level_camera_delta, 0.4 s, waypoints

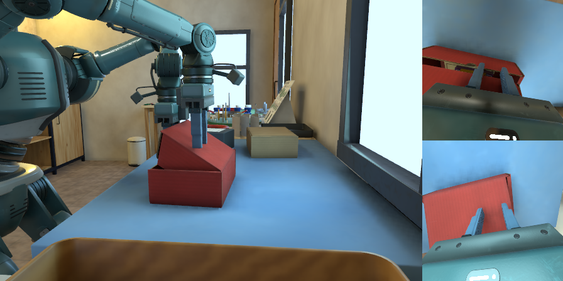R -26 119 688, 1 100 0, -18 0 -98, 40. L -103 164 816, 0 100 0, 19 0 98, 36. Base. Camera 250, 0 17 99, 100 1 0

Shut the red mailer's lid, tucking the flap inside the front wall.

R492519502500500501500 L500506500501500500501 B500500500
